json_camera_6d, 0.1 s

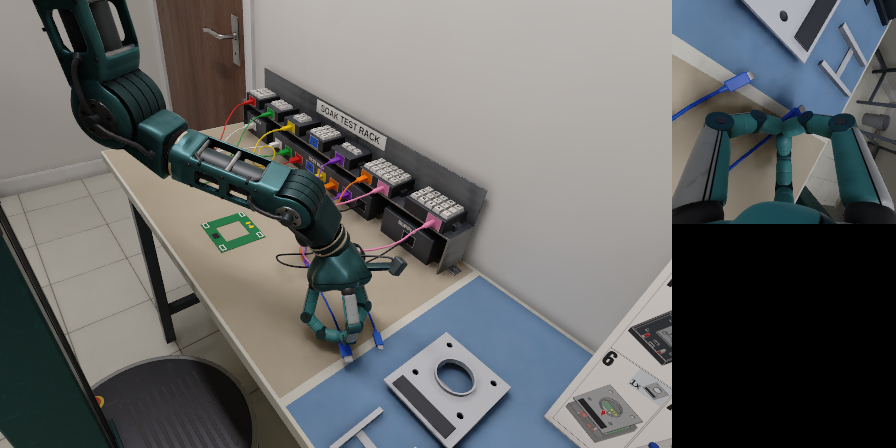R 12 185 633, 8 99 11, -67 14 -73, 2, tips 0 -10 136, 5 3 135, -10 6 136. Base. Camera 554, 9 -79 -60
{"arm": {"position": [0.012, 0.185, 0.633], "rotation": [0.735, 0.021, -0.677, -0.673, 0.135, -0.727], "gripper": 0.002, "thumb": [0.000, -0.010, 0.136], "index": [0.005, 0.003, 0.135], "middle": [-0.010, 0.006, 0.136]}, "base": [0.000, 0.000, 0.000]}

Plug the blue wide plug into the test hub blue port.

{"arm": {"position": [0.012, 0.185, 0.633], "rotation": [0.736, 0.021, -0.677, -0.673, 0.135, -0.727], "gripper": 0.000, "thumb": [0.000, -0.006, 0.133], "index": [0.003, 0.002, 0.134], "middle": [-0.006, 0.004, 0.134]}, "base": [0.000, 0.000, 0.000]}
